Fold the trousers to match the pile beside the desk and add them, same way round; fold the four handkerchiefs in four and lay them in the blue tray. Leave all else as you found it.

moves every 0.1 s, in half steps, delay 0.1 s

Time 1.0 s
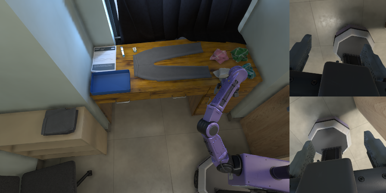C562 R732753353500600500598500481094e774723285 L623748385500600500598500481094e580725320

hold
R500498500 L500498500
R500490500e500490500 L500490500e500490500
R500480500e500480500 L500480500e500480500
R500468500e500466500 L500466500e498466499
R501456498e502456501 L500456500e498456499
R500446500e500448500 L500446500e500448500
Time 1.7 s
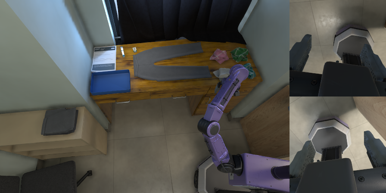C562 R732748353500600500598500481094e774718285 L623743385500600500598500481094e581721320

R500436500e496442499 L500438500e504442499
R500434500e494440498 L501434498e507440498
R500438500e496442499 L500438500e505442497
R500442500e498444499 L500440500e503444499
R500444500e500446500 L500444500e500446500
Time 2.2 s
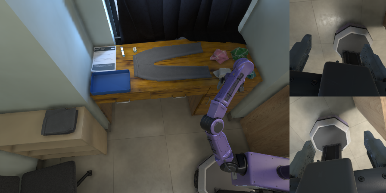C562 R732736353500600500598500481094e773708285 L623731385500600500598500481094e581710320

R500448500e500446500 L500448500e498446499
R500448500e500446500 L501448498e498446499
R501446498e500446500 L500446500e500446500
R500446500e500448500 L500446500e500446500
R500446500e500448500 L500446500e500446500
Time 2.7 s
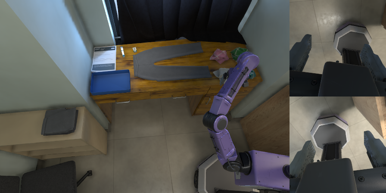C562 R732723353500600500598500481094e773694285 L623718385500600500598500481094e581697320

R500450500e500448500 L500448500e498448499
R500448500e500448500 L500446500e500448500
R500450500e500448500 L500450500e498450499
R500448500e500448500 L500448500e500448500
R500448500e500448500 L500448500e500448500
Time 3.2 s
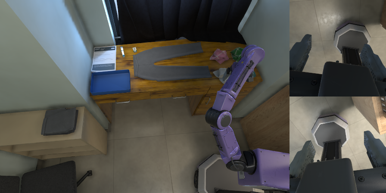C562 R732712353500600500598500481094e773683285 L623707385500600500598500481094e581685320

R500448500e500448500 L500448500e500448500
R501446498e500448500 L501448498e500448500
R501448498e502448501 L501450498e498448499
R500448500e502448501 L500448500e498448499
R500448500e500446500 L500446500e500446500
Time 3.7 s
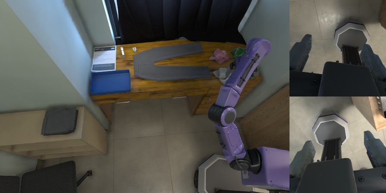C562 R732700353500600500598500481094e773672285 L623696385500600500598500481094e581674320

R500448500e500446500 L500446500e500448500
R500452500e502448501 L500452500e497450501
R498460499e506454502 L500460500e491454501
R500470500e506464502 L500472500e493466502
R500482500e504480501 L500484500
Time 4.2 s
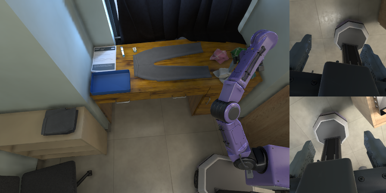C562 R732691353500600500598500481094e774663285 L623687385500600500598500481094e581665320

hold
hold
hold
R499498502511500497500 L499498502511496499500
R501498504520500496500 L501498504522490497500
R502498507529500495500 L500496506530486497500
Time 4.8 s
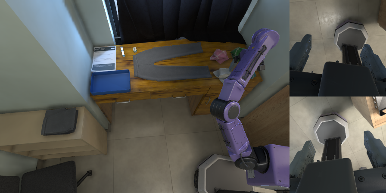C562 R732690353501600503598500481094e775661285 L623686385500600503598500483094e580663320

R502498507532500494500 L500496506533486496500
R502496507532500494500 L500496506533486496500
R502498507532500494500 L501496509533486496500
R501496509532500494500 L501496509531486496500
R500496506531500496500e527518484 L499496508529488495500e468520489
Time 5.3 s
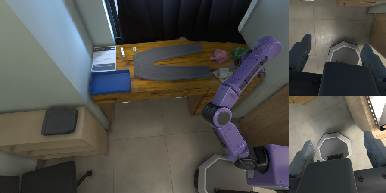C562 R732690355505597525598500481094e780663280 L623685387501596526600501493094e572666316

R501496504522500497500 L501496504522492497500
hold
hold
hold
hold
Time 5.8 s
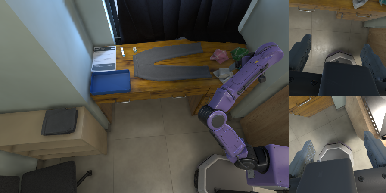C562 R732689355507593537598500481094e784665278 L623685388501593538600500498094e567669315

L498500499
B500500502
B500500508
B500500518
B500500529
L496500499 B500500538
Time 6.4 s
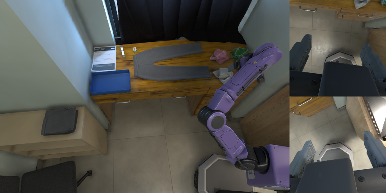C562 R729690357506593537599500485094e782665283 L619685386499593538600500501094e565669310

R496500501 L496500499500498500500 B500500547
B500500554
R497500501 L498500499 B500500562
B500500568
B500500573
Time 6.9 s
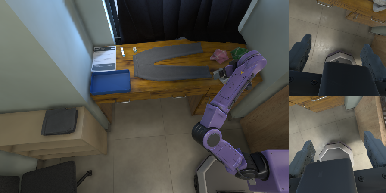C562 R708690367498593537600500504094e773665305 L594685374492593537598500521094e555669287

B500500577
L499498497 B500500580
B500500583
B500500584
B500500584
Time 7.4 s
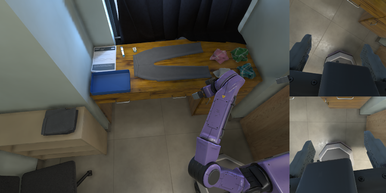C562 R677690373489593536596500529094e758665328 L565685350483593534589500546094e550669259

B500500582
B500500579
B500500575
B500500571
L502500501 B500500565
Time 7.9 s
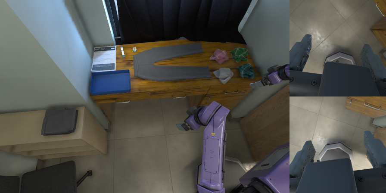C562 R641690369479593531583500556094e732665350 L541685315474593527572500570094e554669223

B500500558
B500500550
L501500503 B500500542
B500500534
B500500524
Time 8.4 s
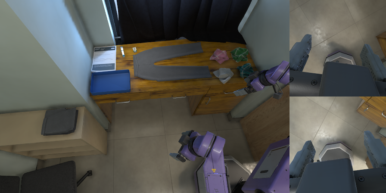C562 R618690361473593526570500572094e711665361 L531685287469593521556500583094e562669200

R502500501 B500500514
R504500501 L501500503
hold
hold
hold
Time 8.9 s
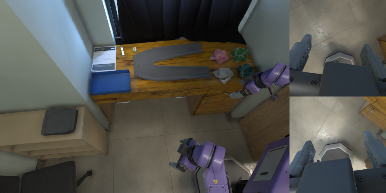C562 R613690358472593525566500575094e706665363 L530685281468593520552500586094e565669195

hold
L492522468500502500500e483538469
L484546434501504503500e477568437
L478564408501506503500e473598417
L475568399503506503500e482606416
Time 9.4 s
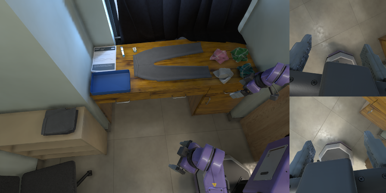C562 R613690359472593525566500575094e706665363 L529689275467592520553500585094e561678187

L475568399501506503500e491610419
L478568402501508503500e502612423
L477568404e511612430
L478568402501506503500e519614437
L475568399501506503500
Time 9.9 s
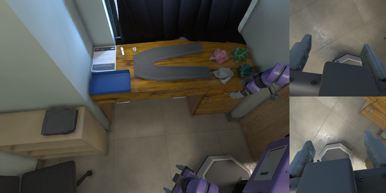C562 R613690359472593525566500575094e706665363 L524702256466591524557500582094e561697174

L475568399501506503500
L476568401499506502500
L477568404499508502500e549600461
L476568401499508502500e556594466
L476568401501506503500
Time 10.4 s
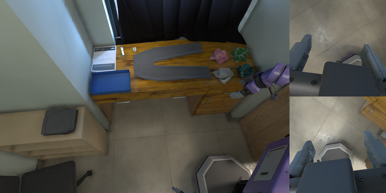C562 R613690358472593525566500575094e706665363 L519717234466590527561499579094e569721163

L476568399501506503500
L476570401501506503500e559578486
L476568401501506503500e558570490
L476568401501506503500e556564495
L478568402501506503500e554554497
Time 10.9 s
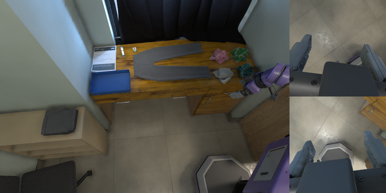C562 R613690358472593525566500575094e706665363 L513733211466589531565499576094e584742159

L478564406499506502500
L486546434
L492524466
hold
hold
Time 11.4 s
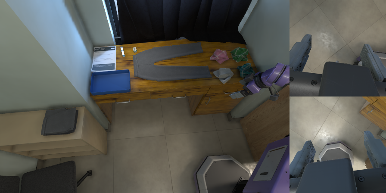C562 R613689358472593525566500575094e706665363 L510743196466588532568500573094e590749159

hold
hold
B502500500
B506500500
B513500499
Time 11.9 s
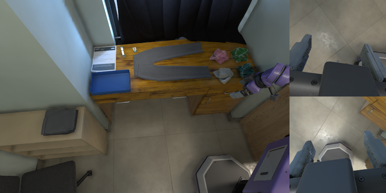C562 R613689358472593525566500575094e706665363 L510743196466588532568500574094e590749159

B520500499
L497500503500500500500 B528500498
B534500498
B541500497
B546500496
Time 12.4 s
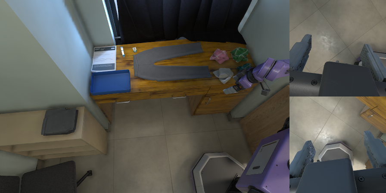C562 R605689366472593525566500575094e698665371 L501743205466588532568500573094e581749167

B552500496
B556500496
B561500496
B565500495
B569499495
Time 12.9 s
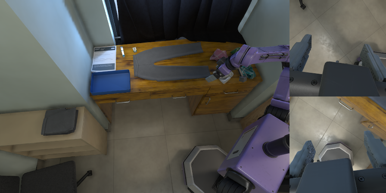C562 R586689386472593525567500574094e679665389 L480743225466588532569500572094e559749187

B571499494
B573499495
B574500497
B575500496
B574500495
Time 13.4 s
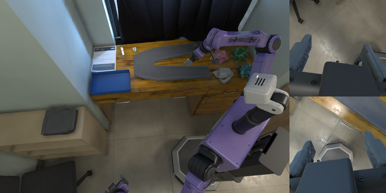C562 R560690413473593526569500573094e653665414 L451743255467588533570500571094e529749214

B574499494
B572500495
B570500496
B567500496
B564500495
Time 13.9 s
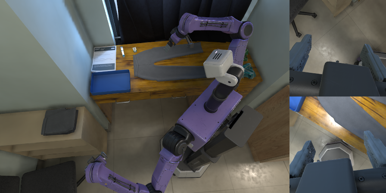C562 R534690441473593526570500572094e627665440 L422743284467588533572500570094e500749242

B560500496
B555500496
B550500496
B544500496
B538500497
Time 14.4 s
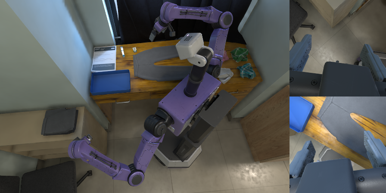C562 R513690463474593526571500570094e607665461 L399743308468588534573500569094e477749265

B532500497
B525500498
B518500499
B511500500
hold
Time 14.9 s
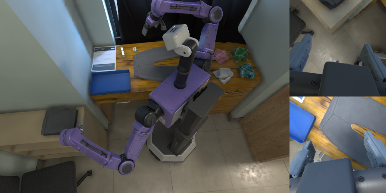C562 R503690475474593527572500570094e596665473 L388743322468588534573500568094e465749278

hold
R504502499500500500460 L505500504500502500460
R514524509497496497460 L523504533494510498460
R522552522496490492460 L541510568489518496460
R532572532493486489484 L556512592485524495487e489478494
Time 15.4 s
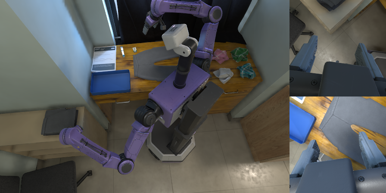C562 R504690475474593527571500570061e597666473 L388744323469589534574500567058e465748278

R535578533493486489500 L563514601485526495500e482474496
R536578531493486489500 L565514602485528495500e475470498
R535576528493486489500 L563516601485528495500e466462501
R534576530493486489500 L563514601485530493500e455454508
R538576532491486489500 L563514601485530493500
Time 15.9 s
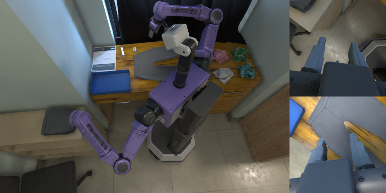C562 R510706482479596520563498577045e603676479 L401746343478593528585505552045e461742277

R538576532493486489500 L565514602485530493500
R538576532493486489500 L563514601485528495500
R536576531493486489500e525550515 L563514601485528495500
R536576531493486489500e521550513 L561514600485528495500
R536578531493486489500e522550511 L561514600485528493500
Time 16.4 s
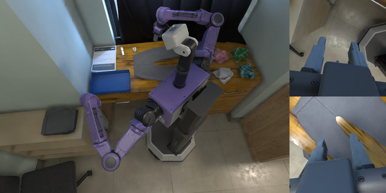C562 R518722489485598512555498584045e609686483 L414749365487597521595506532045e448728281

R538578532493486489500 L561512600485528493500
R538576532493486489500 L564512599485528493500
R536576531493486489500 L562512599485528495500
R536576531493486489500 L561512600485528495500
R536576531494486487500 L561512602487528496500
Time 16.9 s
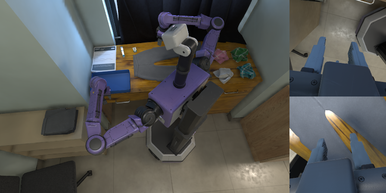C562 R527741496492600505545499590045e614697484 L429753388495599509600504509045e432699302

R538576532494486487500 L563512603487528494500
R534572530493486489500 L558512597487528494500e484442632
R525550521 L542508569491520495500
hold
R504506501501498498500 L506498513
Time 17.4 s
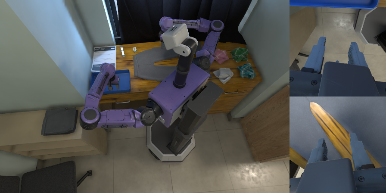C562 R533755502499600500536500593045e616701485 L440755406500600499600500491045e429687324

hold
hold
L499500502
hold
hold
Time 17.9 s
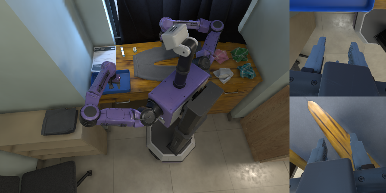C562 R533755502500600500535500594045e616702485 L440755408500600500599500490045e429687326

R500498500 L498500499
L497500501
R499498502
hold
hold
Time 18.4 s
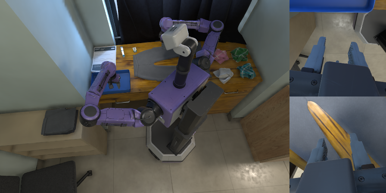C562 R533755502500600500535500594045e616702485 L440755408500600500599500490045e429687326

hold
R498500499 L499500497 B501500499
B502500493
B503500482
B504500469
R504500501 L503498503 B505500457
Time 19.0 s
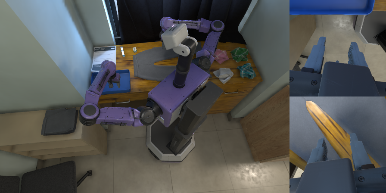C562 R535755503500600500537500593045e617701484 L440755411500600500599500488045e427687329

B507500446
B508499437
R502500501 L501500503 B510499430
B510499425
B511499422
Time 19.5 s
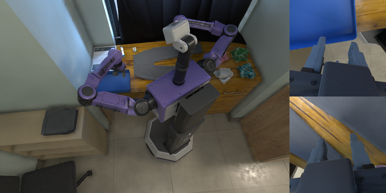C562 R562755507500600500555500583045e638702471 L450755436500600500595500468045e420687358

B510499421
R503500499 B510499422
B510499425
R501500498 B510499431
B509499438
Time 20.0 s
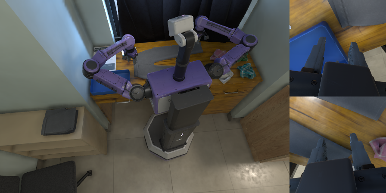C562 R598755502500600500577500564045e661702446 L471755466500600500582500442045e421687400

B507500447
R498500499 B506500457
R498498499 B504500469
R497498501 L496500499 B502500481
L496500499
